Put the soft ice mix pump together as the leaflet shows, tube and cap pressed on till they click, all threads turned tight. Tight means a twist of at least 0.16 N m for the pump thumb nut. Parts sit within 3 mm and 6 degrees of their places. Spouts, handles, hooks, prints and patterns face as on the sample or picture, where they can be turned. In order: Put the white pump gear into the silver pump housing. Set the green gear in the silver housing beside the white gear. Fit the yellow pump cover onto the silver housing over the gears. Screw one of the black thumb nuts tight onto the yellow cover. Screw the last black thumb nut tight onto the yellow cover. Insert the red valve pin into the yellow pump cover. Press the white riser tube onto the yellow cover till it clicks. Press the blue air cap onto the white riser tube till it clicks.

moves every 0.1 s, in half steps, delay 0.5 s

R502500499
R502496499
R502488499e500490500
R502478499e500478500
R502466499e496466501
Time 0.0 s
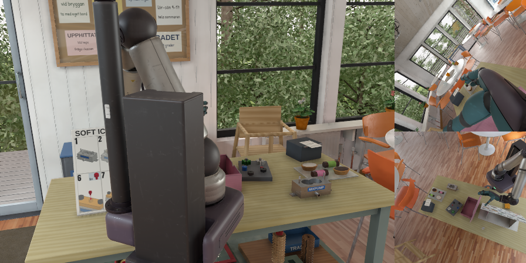C517 R492567552553506585585504447096t515488623i521606624m504606625r487607622l472604602e463503467

R502456499e497456500
R502444499e503448498
R502438496e508444497
R503438498e506444498
R503442498e502446499
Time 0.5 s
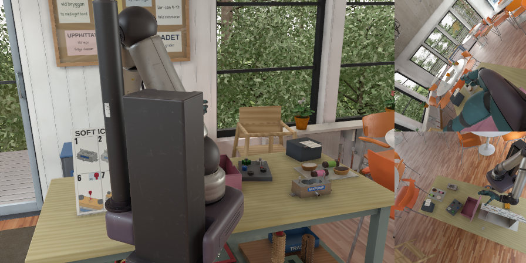C517 R492566553553506585585504447096t515488623i521606624m504606625r487607622l472604602e463502466

R502446499e498448501
R502448499e498448501
R502448499e498448501
R502446499e500448500
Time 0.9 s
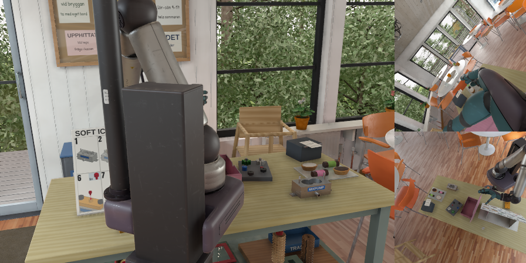C517 R492556553553506585585504447096t515488623i521606624m504606625r487607622l472604602e464493466

R502448499e497450500
R502446499e499450498
R502450499e497450500
R503448498e500450500
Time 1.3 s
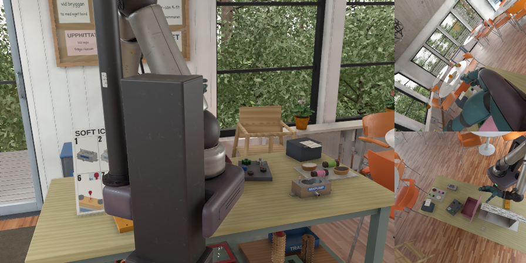C517 R492546552553506585585504447096t515488623i521606624m504606625r487607622l472604602e464484466

R503452498e498450501
R503450498e498450501
R502450499e496450501
R500448497e497450500
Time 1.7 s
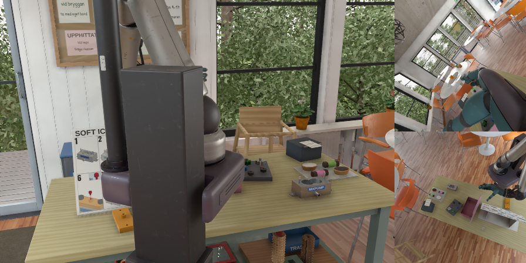C517 R492538553553506585585504447096t515488623i521606624m504606625r487607622l472604602e464475466

R500450497e496450501
R503448498e498450501
R503448498e498450501
R503448498e500450500
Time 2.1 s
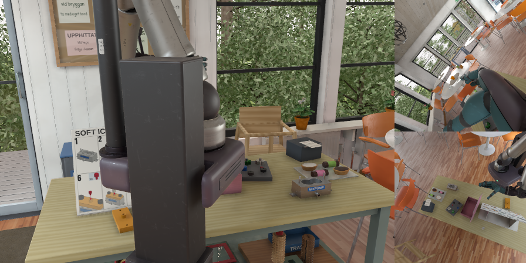C517 R492528553553506585585504447096t515488623i521606624m504606625r487607622l472604602e464466466

R502452499e496452501
R502462499e488456504
R502474499e487468506
hold
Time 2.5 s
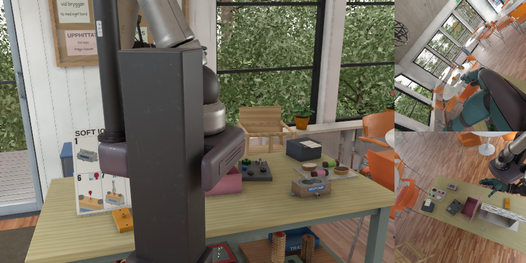C517 R492519552553506585585504447096t515488623i521606624m504606625r487607622l472604602e464457466

hold
hold
hold
B501501504
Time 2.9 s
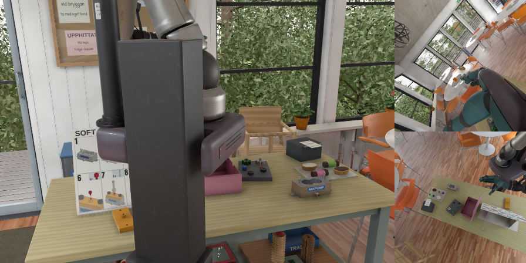C517 R492511553553506585585504447096t515488623i521606624m504606625r487607622l472604602e464448466

B503505516
B507510534
B510514550
B512517560
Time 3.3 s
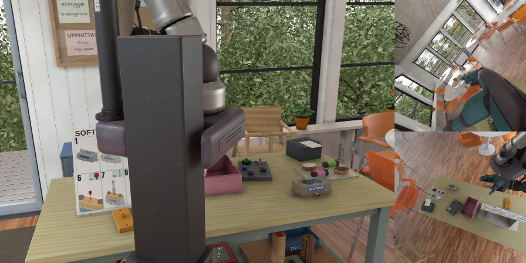C517 R492510553553506585585504447096t515488623i521606624m504606625r487607622l472604602e462446467

B513519565
B513519566
B511517560
B509514549
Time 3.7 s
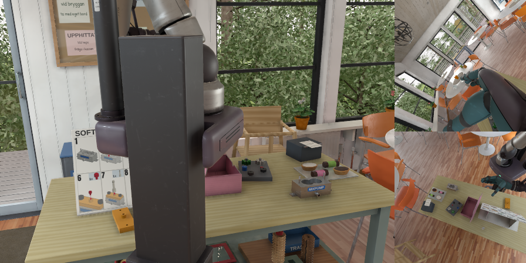C517 R485510554548506587587504451096t515488623i521606624m504606625r487607622l472604602e460446467

B506510535
B503505518
hold
hold
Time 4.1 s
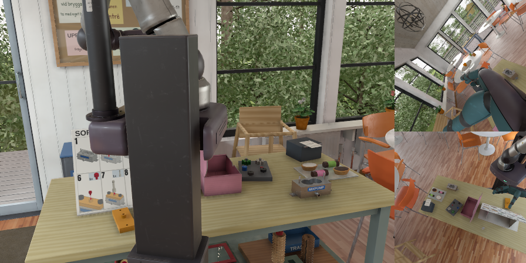C517 R459510559531506595595504469096t515488623i521606624m504606625r487607622l472604602e451446469

hold
hold
hold
hold
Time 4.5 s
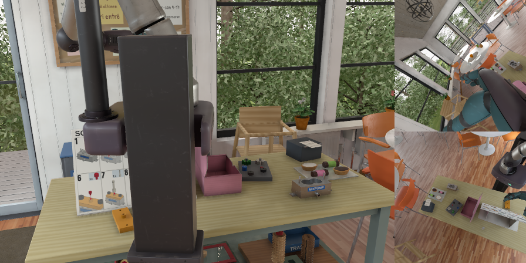C517 R443510559521506598598504479096t515488623i521606624m504606625r487607622l472604602e446446469

R506498501500500497500
R508496504502500493500
R511494507504500489500
R512494508505500483500e484508512
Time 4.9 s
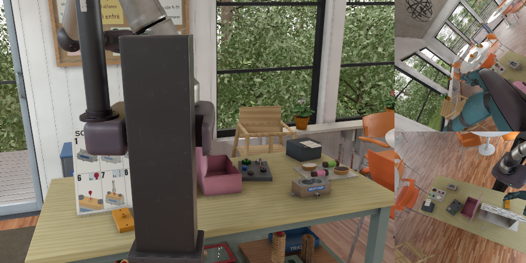C517 R444510559521506598598504479096t515488623i521606624m504606625r487607622l472604602e446446469

R513492513507500479500e482508519
R514492514506500475500e479512525
R515492519506500469500e473514527
R513492520507498464500e468518531
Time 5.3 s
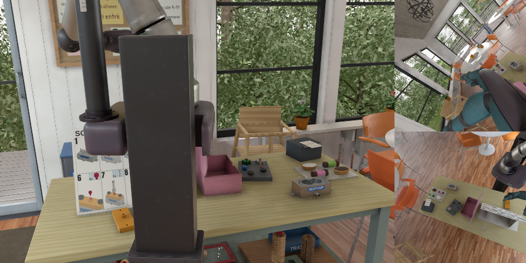C517 R444509560521505598598503479096t515488623i521606624m504606625r487607622l472604602e445446469

R513494523507498461500e465522536
R512498524508496458500e465524543
R511502527505494455500e464528551
R508510529504492453500e465530559
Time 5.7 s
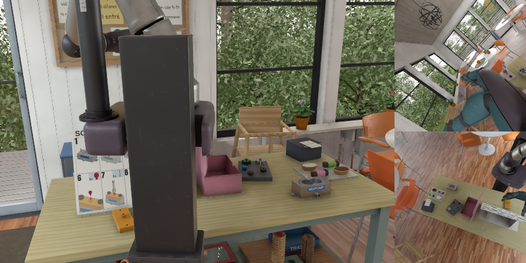C517 R445508561521500598598494479096t515488623i521606624m504606625r487607622l472604602e442448471

R506518531501490450500e467534567
R505528532500488449500e470540575
R505540532497486448500e476544583
R505554532491484451500e483546591
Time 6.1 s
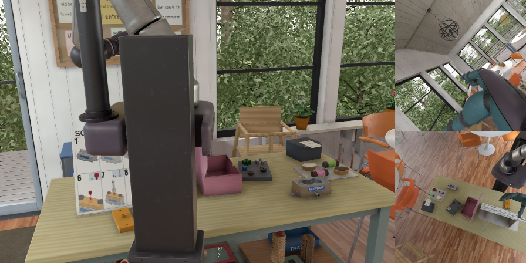C517 R447507566519491598593471480096t515488623i521606624m504606625r487607622l472604602e437451477

R509568531487482454500e493548597
R518580529482482461500e503550603
R531592529477484467500e516550607
R548602528470488475500e529548607
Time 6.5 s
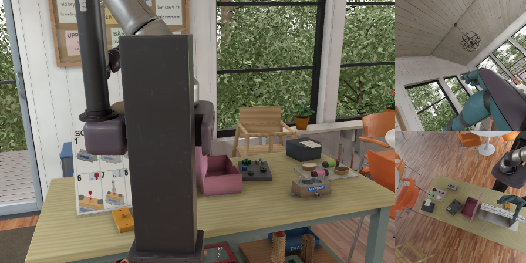C517 R447509572509485598582444484096t515488623i521606624m504606625r487607622l472604602e431457488

R568610528463494483500e545546605
R588614527457502491500e561540599
R606618523452512497500e575534594
R621622517450518504500e588530588
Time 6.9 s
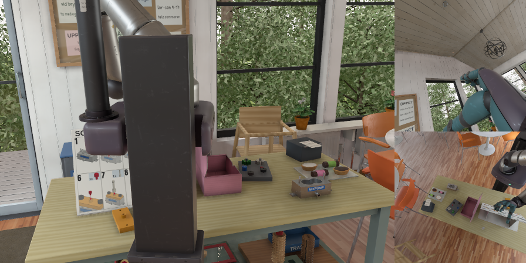C517 R448521577496491599563423495096t515488623i521606624m504606625r487607622l472604602e429465505

R629624507448522508500e599528580
R633626497447524514500e609526572
R631624485448524518500e617522563
R624624473449524523500e624522552
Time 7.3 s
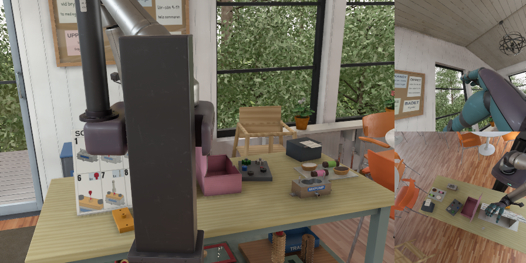C517 R458540583491512599553417515096t515488623i521606624m504606625r487607622l472604602e435474524

R615622462450522527500e629520540
R605616452454520529500e635518531
R596604447458518531500e636516517
R584592448462516533500e636510504
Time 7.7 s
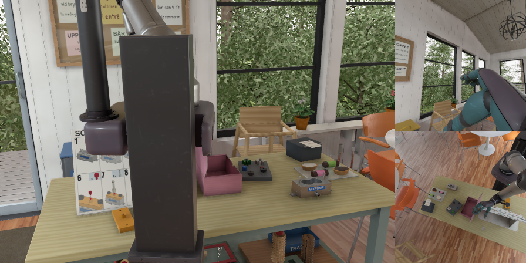C517 R477561586500538593558424531096t515488623i521606624m504606625r487607622l472604602e452479539

R575580453469512535500e636506491
R570574462486510531500e634536498
R569556478500506528500e631540491
R569530484504502525500e626520472
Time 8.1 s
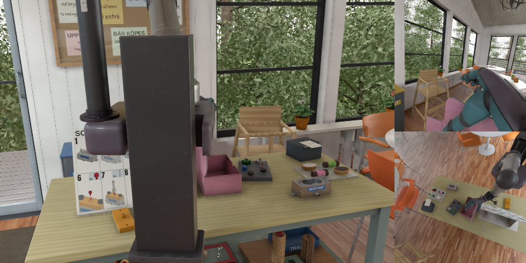C517 R498584581505564577572445542096t515488623i521606624m504606625r487607622l472604602e474484548

R570516482506500521500t498500500e622510457
R572506481507500518500e611504447
R572500478506498513500e602498439
R571496474504496512500e590494433
